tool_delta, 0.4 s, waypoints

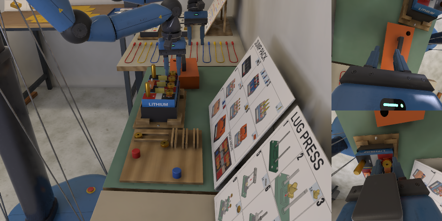R 7 453 1049, 0 100 0, 100 0 3, 33. L 110 410 1247, -1 91 -41, -100 0 3, 40. Base. Camera 570, -2 51 86, 100 4 0

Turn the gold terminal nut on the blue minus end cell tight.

R499500500500500466480 L500500500 B500500500
